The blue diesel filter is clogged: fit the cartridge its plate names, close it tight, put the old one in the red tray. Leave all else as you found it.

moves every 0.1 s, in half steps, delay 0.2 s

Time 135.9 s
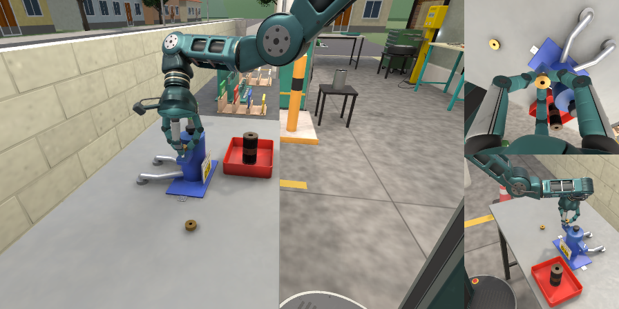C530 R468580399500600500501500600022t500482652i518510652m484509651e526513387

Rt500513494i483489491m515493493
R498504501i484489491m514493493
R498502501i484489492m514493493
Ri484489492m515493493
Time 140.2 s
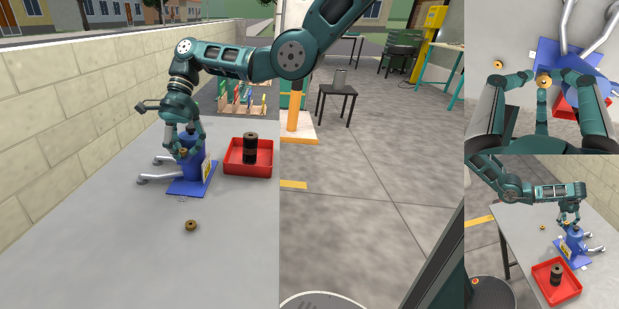C530 R468583399500600500541500591034t500475652i523513652m479512652e533519384

R499500498500446500500
R496498480500456500500
R494498464
R508498482
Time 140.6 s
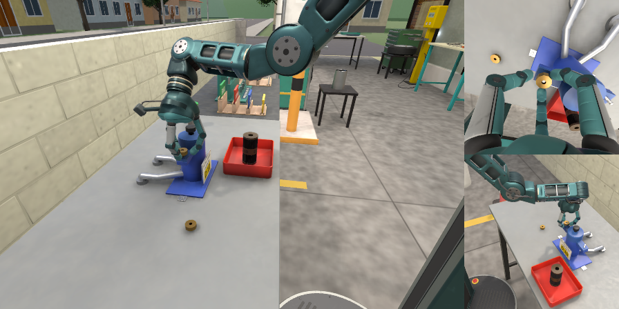C530 R468583399500600500523500597035t500475652i523513652m478513653e530517386

R525498514500500500500
R533500537
R530502543
R505502534i493496498
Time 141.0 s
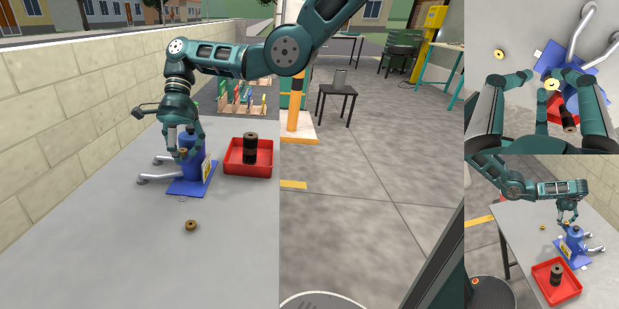C530 R469582396499600500515500599038t500475652i526515653m478513653e531518384

R473500521
R450498509i499499500
R445498503
R468500488t500505499
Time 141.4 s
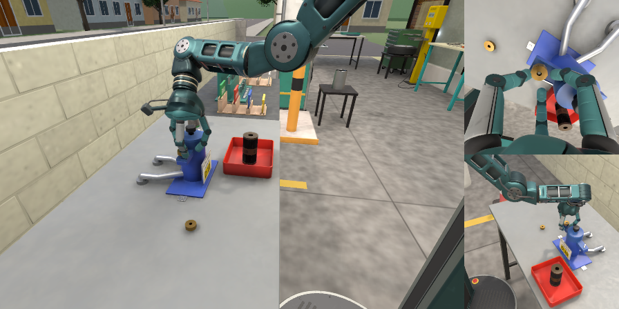C530 R471583403500600499515501599036t500472653i522513652m478513653e529515388

R496502468
R518500454
R526500452
R529500478t500499500m506497498
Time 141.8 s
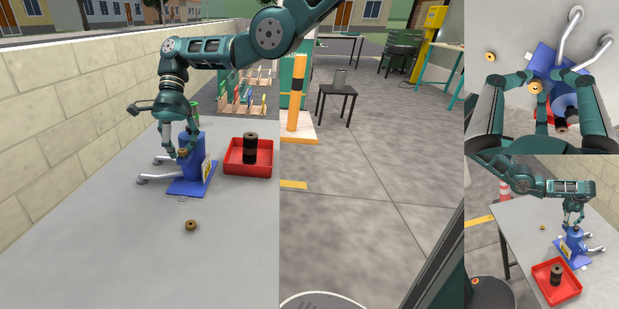C530 R464582401501600500515500599037t500475652i522513652m474515653e524511388

R529502512
R531502536m501500500
R532504546
R510502535i493496498
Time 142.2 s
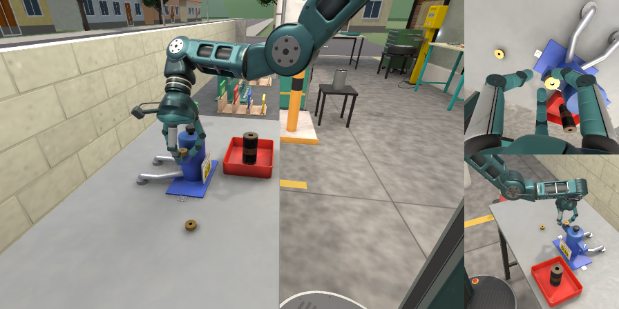C530 R469582396499600500515500599038t500474653i526515654m478513652e531517384

R476500522i494497498
R450498509i498499500
R446498502t500503499i501500500
R466500487t500506499
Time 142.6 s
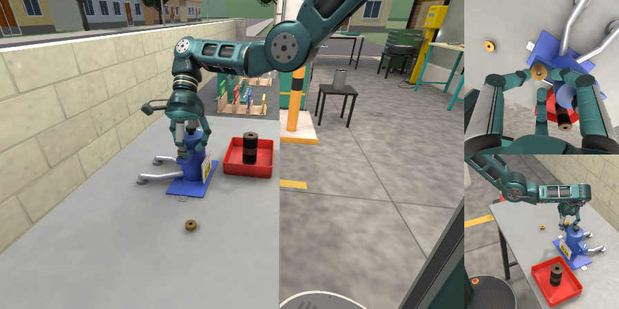C530 R471583403500600499515501599036t500472653i522513652m478513653e529515388

R496502468
R518500454t500501500
R527500449t500499500
R528500476m506497498
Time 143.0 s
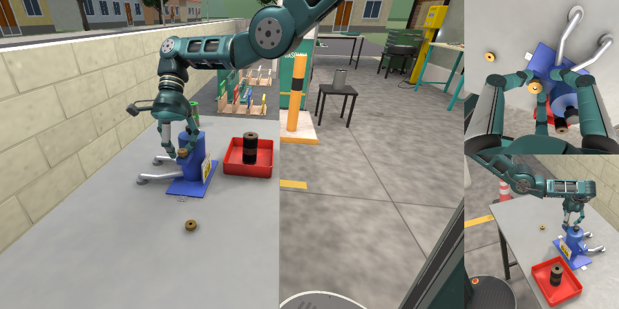C530 R464582401501600500515500599037t500475653i522513652m474515654e524511388

R529502512
R530502538m501500500
R530504547
R508502536i493496499
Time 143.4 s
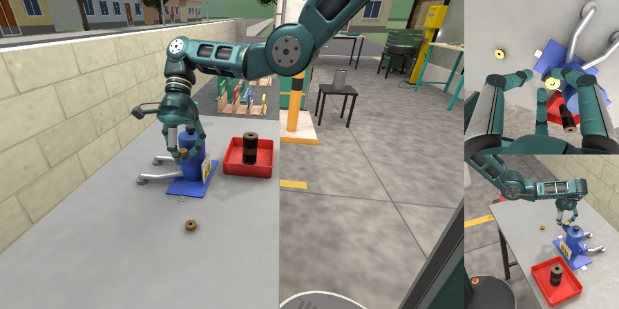C530 R469582396499600500515500599038t500474653i526515653m478513652e531518384

R476498522i494497499
R452496508i498499500
R446498502t500503499
R466500487t500506498i501501500
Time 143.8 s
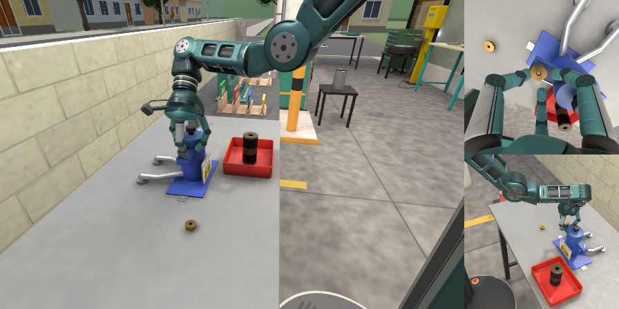C530 R471583403500600499515501599037t500471653i522513652m478513653e529515388

R496502468t500503499
R518500454t500501500
R524500448
R514500463t500499500m506497498
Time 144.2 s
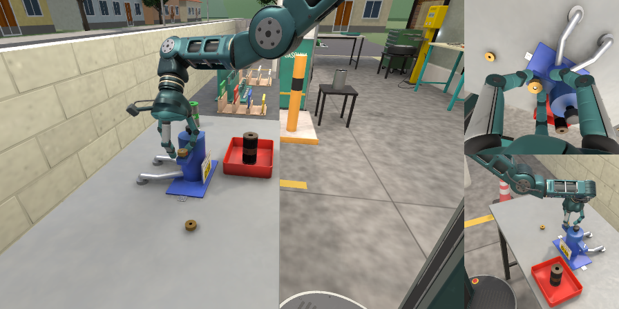C530 R464582401501600500515500599037t500475652i522513652m474515654e524511388

hold
Rm501500499
R500502504
Rm499500500
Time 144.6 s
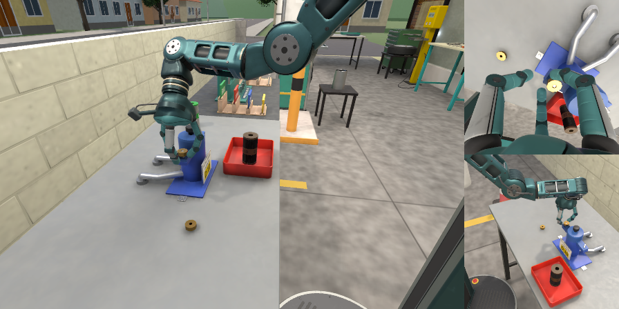C530 R467582394500600500515500599034t500474652i522513652m478513652e529517383

hold
R501498497
hold
R496500497
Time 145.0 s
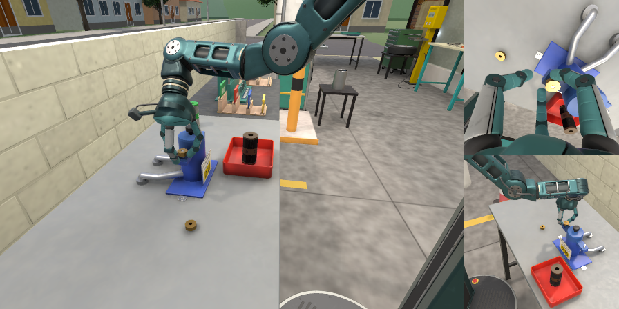C530 R467582394500600500515500599035t500474652i522513652m478513652e529517383

R496502500
hold
R500500500
hold
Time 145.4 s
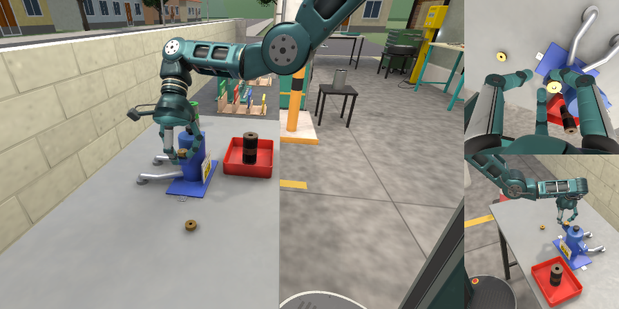C530 R467582394500600500515500599035t500474652i522513652m478513652e529516383

hold
R514500513
R528500530
R533500541
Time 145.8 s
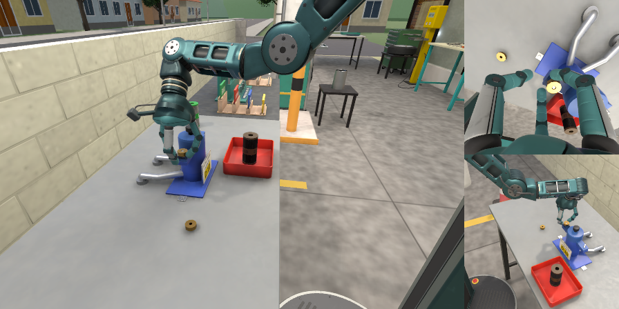C530 R467582394500600500515500599035t500474652i522513652m478513652e529516383

R531502540
R505502531i494497498
R474500519i495497499
R450498509i498499500
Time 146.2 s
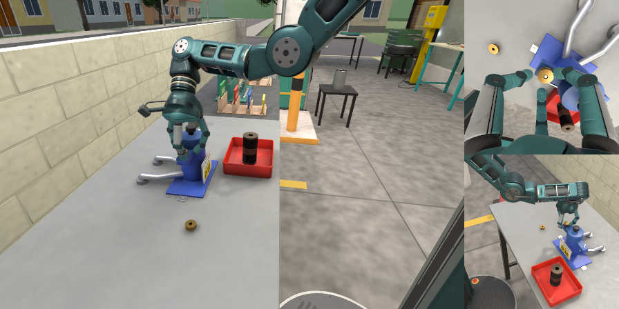C530 R472582401500600500515500599037t500474652i525515653m478513652e532518386

R446500502i500500501
R467500486t500504499i501501500
R498500467t500502500
R518500454
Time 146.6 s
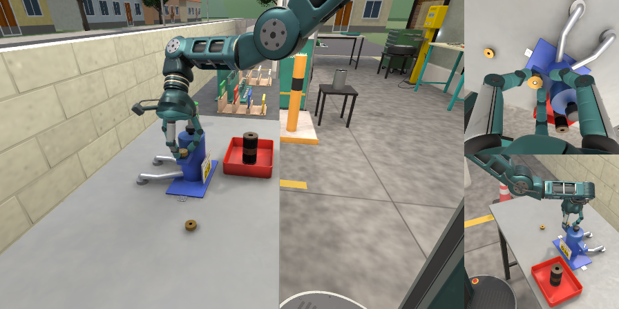C530 R465582403500600500515500599035t500473652i522512653m478513652e524510390

R525500450m505497499
R526500477m507496499
R529502512
R531502536m501500500
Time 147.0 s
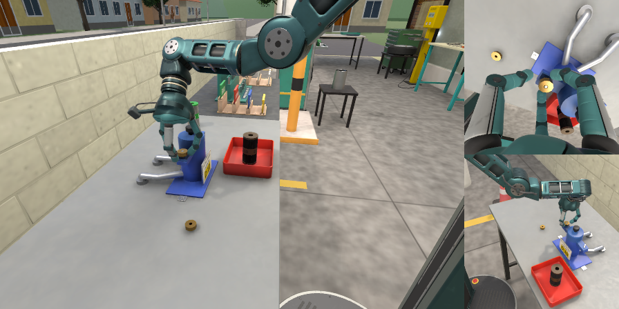C530 R467582396500600500515500599037t500475652i522513652m475514653e528515385

R531504545
R508504536i494496499
R476500522i494497499
R452498508i498499500
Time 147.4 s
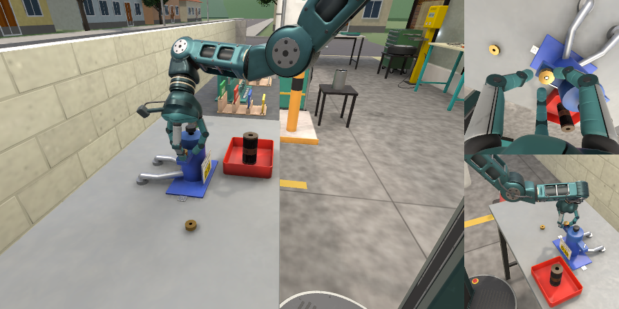C530 R471583400500600500515500599037t500475652i526515653m478512652e532518386

R446498502
R467500486
R496500468
R518500454
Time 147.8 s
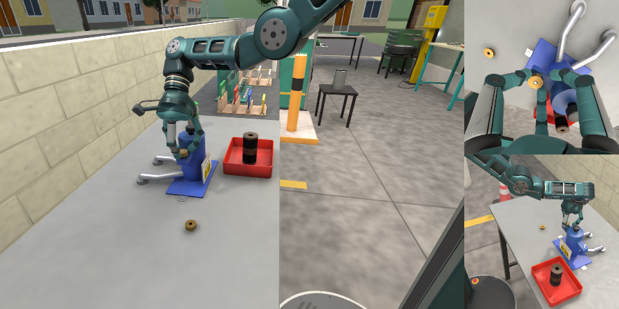C530 R465583403500600500515500599035t500473653i521512652m478513653e524510390

R525500450
R527500474m507496498
R528502510m503498499
R532504538m501500500
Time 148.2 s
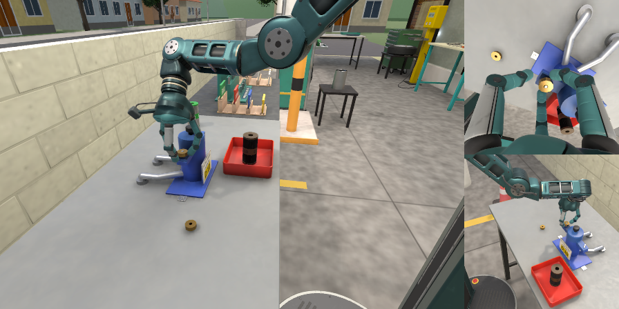C530 R467583396500600500515500599036t500475653i522512653m476514653e528515385

R532504546
R511504537i495497498
R477500521i495497498
R452498508i498499499
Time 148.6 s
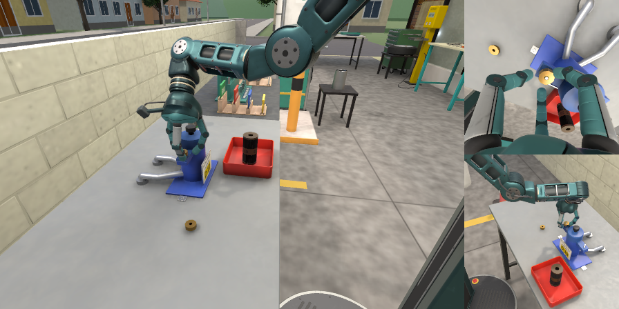C530 R471583400500600500515500599037t500475653i526515654m478513652e532518386

R444498501t500502499i500500501
R466500487t500504499i501500501
R496500468
R518500454
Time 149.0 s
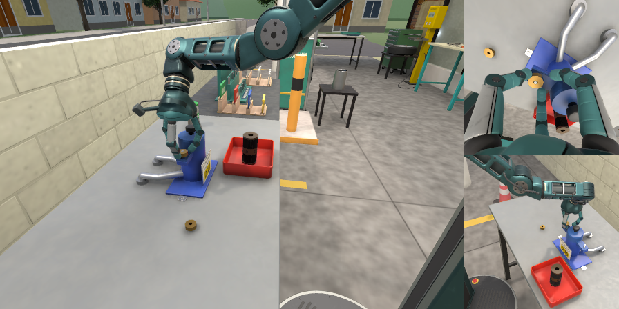C530 R465583403500600500515500599035t500473653i522513652m478513653e524510390

R525500450
R528502476m507496498
R529502512
R529502537m501500500
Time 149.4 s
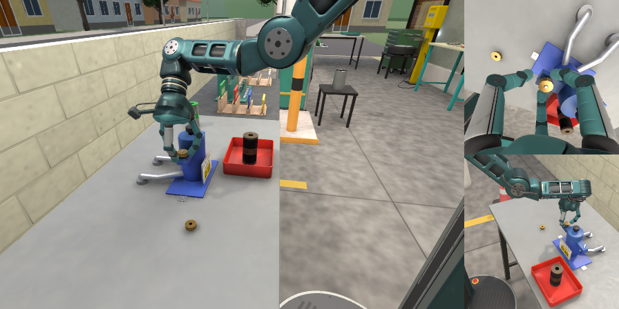C530 R467583396500600500515500599037t500475653i522513653m475514653e528515385

R532504546i497498498
R509504538i494497498
R477500521i495497498
R452496508i498499500
